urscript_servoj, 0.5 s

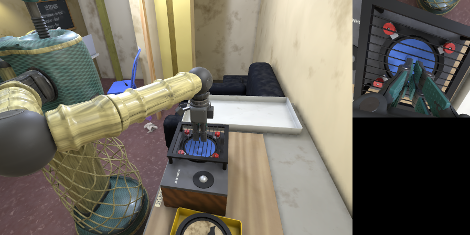R joints 103 37 77 105 -81 -82 -119, 722 -80 1058, 0 0 -100, -9 100 0, 5. Torso joints 704. Base. Camera 854 -664 1551, -30 78 -56, 95 31 -8
servoj([1.8033, 0.6377, 1.3430, 1.8296, -1.4127, -1.4371, -2.0707])
rq_move(243)
set_torso([0.704])
set_base([0.000, 0.000, 0.0000])

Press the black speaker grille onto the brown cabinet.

servoj([1.8229, 0.6416, 1.3661, 1.8306, -1.3879, -1.4686, -2.0719])
rq_move(237)
set_torso([0.702])
set_base([0.000, 0.000, 0.0002])
